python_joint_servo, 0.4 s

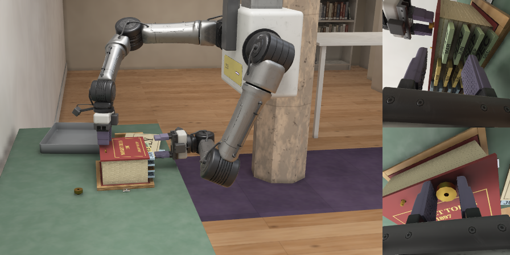R joints 91 21 -119 93 89 -61 87, 519 -80 921, 0 0 -100, -26 -97 0, 33. L joints 24 4 -97 97 -65 -96 1, 329 -96 880, 100 -3 -3, -3 0 -100, 53. Torso joints 404. Base. Camera 607 1696 1519, -21 -93 -30, -98 21 2
right.servo_j([1.580, 0.364, -2.074, 1.617, 1.552, -1.069, 1.516])
right.gripper.move(0.033)
left.servo_j([0.413, 0.077, -1.696, 1.694, -1.139, -1.677, 0.013])
left.gripper.move(0.053)
torso.move(0.404)
base.move(0.000, 0.000, 0.000)

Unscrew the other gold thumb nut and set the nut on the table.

right.servo_j([1.580, 0.365, -2.067, 1.620, 1.548, -1.080, 2.423])
left.servo_j([0.414, 0.078, -1.696, 1.701, -1.138, -1.679, 0.006])
torso.move(0.401)
